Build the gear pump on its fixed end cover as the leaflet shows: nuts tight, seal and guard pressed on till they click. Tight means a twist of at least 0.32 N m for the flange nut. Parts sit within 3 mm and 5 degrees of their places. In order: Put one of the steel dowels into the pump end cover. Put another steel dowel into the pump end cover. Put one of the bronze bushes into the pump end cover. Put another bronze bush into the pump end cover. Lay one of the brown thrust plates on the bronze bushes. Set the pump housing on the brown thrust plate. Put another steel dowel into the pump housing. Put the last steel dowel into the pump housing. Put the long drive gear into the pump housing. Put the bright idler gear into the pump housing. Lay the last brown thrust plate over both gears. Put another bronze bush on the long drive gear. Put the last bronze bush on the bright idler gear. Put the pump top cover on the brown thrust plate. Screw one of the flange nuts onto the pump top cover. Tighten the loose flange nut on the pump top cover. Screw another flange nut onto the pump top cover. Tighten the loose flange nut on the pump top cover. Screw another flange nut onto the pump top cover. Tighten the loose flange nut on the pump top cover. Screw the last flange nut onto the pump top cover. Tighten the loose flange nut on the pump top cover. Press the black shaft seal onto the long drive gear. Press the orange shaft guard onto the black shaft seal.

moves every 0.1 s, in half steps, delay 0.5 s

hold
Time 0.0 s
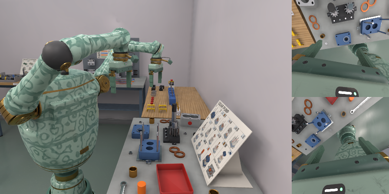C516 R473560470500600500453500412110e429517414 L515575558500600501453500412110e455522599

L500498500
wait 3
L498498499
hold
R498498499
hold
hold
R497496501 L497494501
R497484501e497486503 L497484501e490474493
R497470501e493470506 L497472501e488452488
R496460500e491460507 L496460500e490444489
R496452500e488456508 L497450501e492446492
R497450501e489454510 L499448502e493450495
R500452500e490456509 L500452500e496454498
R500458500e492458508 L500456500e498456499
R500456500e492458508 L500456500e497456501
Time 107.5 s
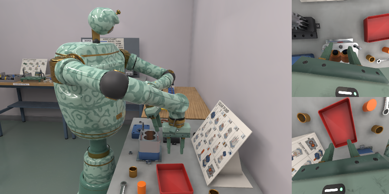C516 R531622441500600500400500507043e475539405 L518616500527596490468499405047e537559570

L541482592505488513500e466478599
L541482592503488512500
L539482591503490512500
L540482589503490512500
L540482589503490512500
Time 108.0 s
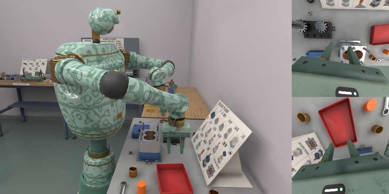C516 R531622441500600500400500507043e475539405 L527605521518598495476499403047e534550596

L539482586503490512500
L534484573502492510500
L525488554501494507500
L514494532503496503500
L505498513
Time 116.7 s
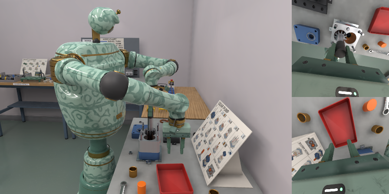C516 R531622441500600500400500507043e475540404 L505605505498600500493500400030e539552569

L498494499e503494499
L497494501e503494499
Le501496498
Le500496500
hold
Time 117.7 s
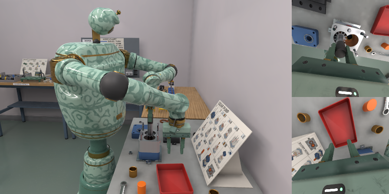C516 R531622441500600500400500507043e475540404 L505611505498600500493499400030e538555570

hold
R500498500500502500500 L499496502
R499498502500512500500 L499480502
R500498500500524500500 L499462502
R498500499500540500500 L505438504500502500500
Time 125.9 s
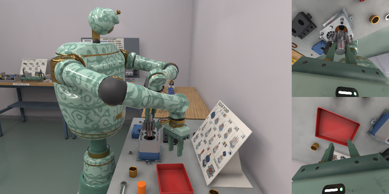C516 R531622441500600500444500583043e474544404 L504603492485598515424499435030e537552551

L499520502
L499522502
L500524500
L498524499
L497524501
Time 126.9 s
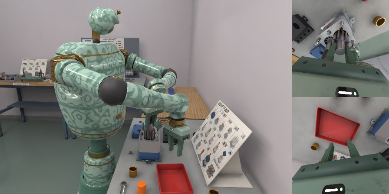C516 R531622441500600500444500583043e474544404 L504616492486598516423499436030e534561551

L497516501e493514501
L498512499500500500500e496508500
L498506499e498506499
L499502502e500502500
Le500498500
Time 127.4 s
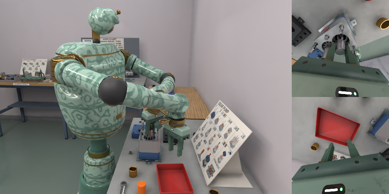C516 R531622441500600500444500583043e474544404 L504624492486598516423499436030e532569552

hold
hold
hold
hold
L497502501500500500510
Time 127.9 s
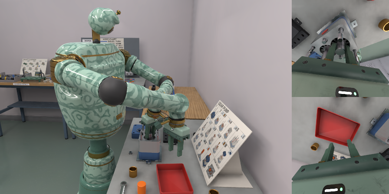C516 R531622441500600500444500583043e474544404 L504628492486598516423499436030e530571553

L497502501500500500506
hold
hold
L500490500
L500472500
L500444500500500500540
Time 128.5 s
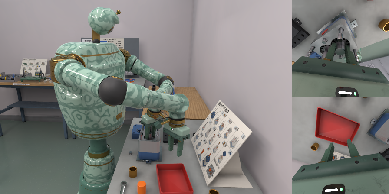C516 R531622441500600500444500583043e474544404 L504629492486598516423499436040e530571553

L500416500
L499400502
L499394502
L502396510500496500500e520420504
L507404525500494500500e517428522
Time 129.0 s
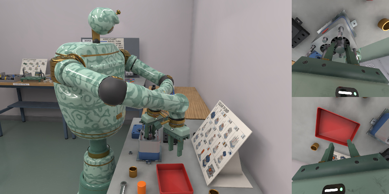C516 R531622441500600500444500583043e474544404 L504624492486598516423499436036e533566552

L514424548500490500500e515442550
L524454571498484499500
L530488587498482499500
L532514592499480497500
L533532595499480497500e488528614
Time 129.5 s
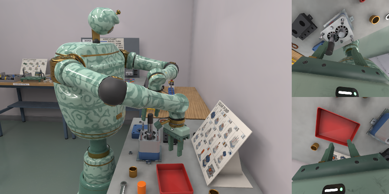C516 R531622441500600500444500583043e474544404 L505597493487598515424499435076e539544553

L531540594499480497500e477536614
L532544592499480497500e467530612
L532544592498480495500e456526612
L531544594498480495500
L531542594500480496500
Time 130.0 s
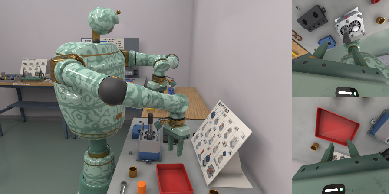C516 R531622441500600500444500583043e474544404 L512592514487599510435499424076e539542581

L532542592500480496500
L532542592500480496500
L532542592500480496500
L532542592498480495500
L532540592498480495500
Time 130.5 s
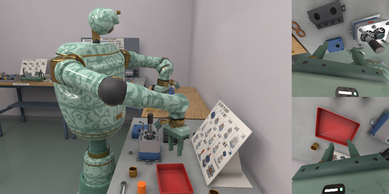C516 R531622441500600500444500583043e474544404 L521604540489599505451499413076e526549611

L532540592501482494500
L532542592501482494500
L532542592500480496500
L532540592500480496500
L532540592499480493500
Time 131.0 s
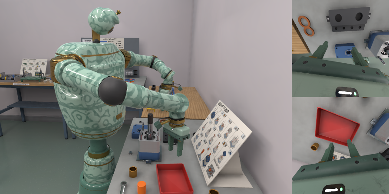C516 R531622441500600500444500583043e474544404 L531616565492600502469499405076e508545631

L530544587501482494500
L526550576500484496500
L521556561500486496500
L514560543502490496500
L509552525
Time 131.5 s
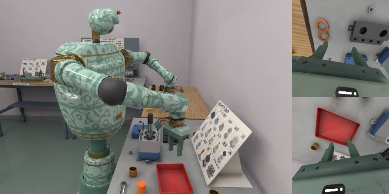C516 R531622441500600500444500583043e474544404 L540627590496600500487500401076e498540638

L502538510501498498500
L499522502
hold
L501502498
L501500498
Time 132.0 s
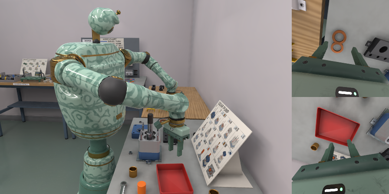C516 R531622441500600500444500583043e474544404 L546642608499600500499500400076e499543637

hold
hold
hold
hold
L501510498
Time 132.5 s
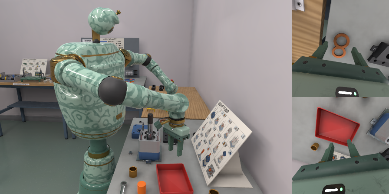C516 R531622441500600500444500583043e474544404 L546647609500600500500500400076e500544636

L502522496
L502534496
L503540497498498499500
L501532498
L498520499500500500500
L499510502
hold
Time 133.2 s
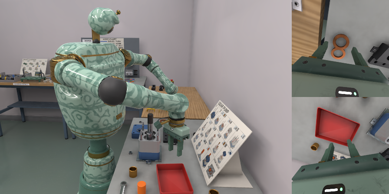C516 R531622441500600500444500583043e474544404 L547650608500600500500500400076e502547635

hold
L498498499500500500460
L498498499500500500460
L500498500500500500460
L500498500500500500490
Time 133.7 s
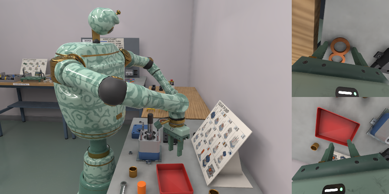C516 R531622441500600500444500583043e474544404 L547657608500600500501500400076e503550633

L500498500500500500490
L498498499500500500490
hold
hold
hold
hold
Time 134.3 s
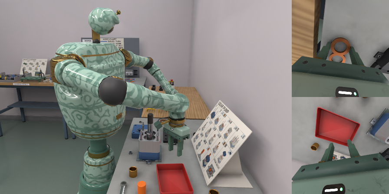C516 R531622441500600500444500583043e474544404 L547657608500600500501500400059e503550633

L499480497500502500500
L497458492500504500500
L492434479500508500500
L486420461500514500500
L478422440499524502500
L471434425499530502500
L469446415499534502500
L469452410499536502500
L467454410499536502500
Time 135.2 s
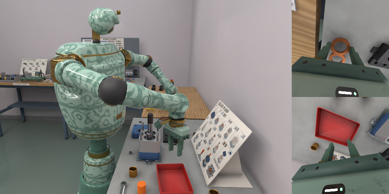C516 R531622441500600500444500583043e474544404 L546646605501600500496500400059e500544636

L467454410498536499500
L467456410500536500500e537516475
L467456410499536502500
L467454410499536502500
L466456411499536502500
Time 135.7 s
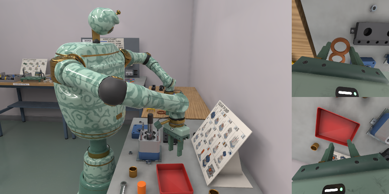C516 R531622441500600500444500583043e474544404 L538630583500600500466500406059e502543636

L466456411499536502500
L467456410500536500500
L467454410500536500500
L466454411499536502500
L466456411499536502500
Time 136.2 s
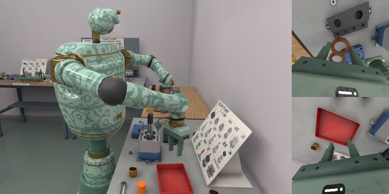C516 R531622441500600500444500583043e474544404 L529618559500600499436499423059e514549626

L466456411500536500500
L466454411500534500500
L464454411500536500500
L464456411499536502500
L465458413497536501500
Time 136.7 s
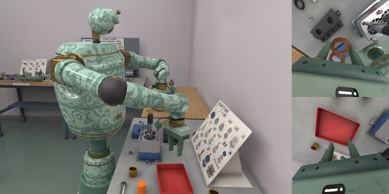C516 R531622441500600500444500583043e474544404 L520606534499600499413499450059e531551603

L466468416498534499500e507488398
L469484421500532500500
L475512437499526502500
L484534456497518501500
L492538479498508499500
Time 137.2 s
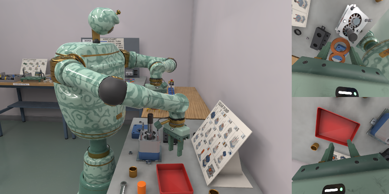C516 R531622441500600500444500583043e474544404 L511594510499600500402499482059e540544573

L496530494
L500516500500500500500
hold
hold
hold
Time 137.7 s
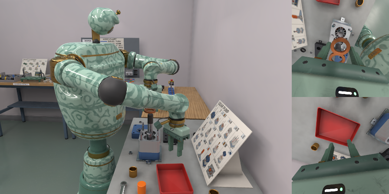C516 R531622441500600500444500583043e474544404 L504596492498600500400498507059e538549555

hold
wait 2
L500504500503500499500
L500512500
L500524500503500499500
L502534501e491534501
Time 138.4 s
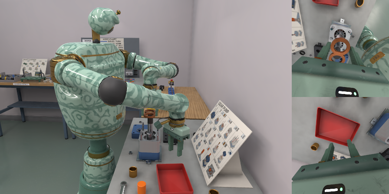C516 R531622441500600500444500583043e474544404 L504599492498600500400498507059e538551556

L502544501502500501500
L499552502
L497556501
L497556501501500498500
L497556501e482548507
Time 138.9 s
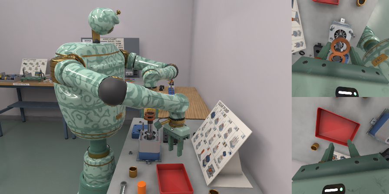C516 R531622441500600500444500583043e474544404 L504604492499600502400499507059e537555555

L499552502
L499540502
L499526502
hold
L498502499
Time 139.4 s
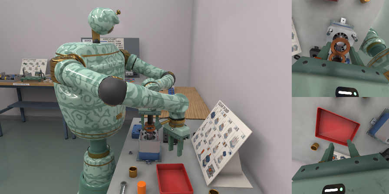C516 R531622441500600500444500583043e474544404 L504620492499600503400499507059e533568557

L498498499
hold
hold
hold
hold
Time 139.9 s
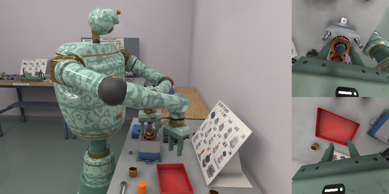C516 R531622441500600500444500583043e474544404 L504627492499600502400499507059e530573558

L500500500
L500504500
L499506502
L499508502
L500506500
L498502499
L498500499
hold
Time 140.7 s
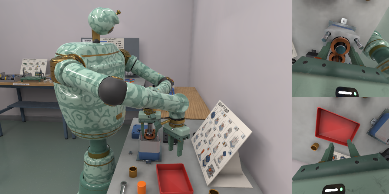C516 R531622441500600500444500583043e474544404 L504628492499600502400499507059e530574558

L499498502
hold
hold
hold
L500500500500500500510
L500500500500500500507
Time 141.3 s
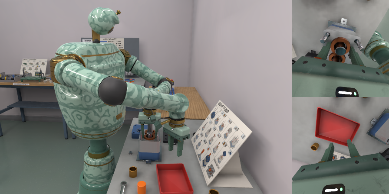C516 R531622441500600500444500583043e474544404 L504629492499600502400499507059e530574558

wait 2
R506500496502504496512 L497490501
R519502486503510493500 L499472502
R537506475508520486500 L500446500
R556510461512530477500 L501418498
R566512448513536471500 L502402501e528428486
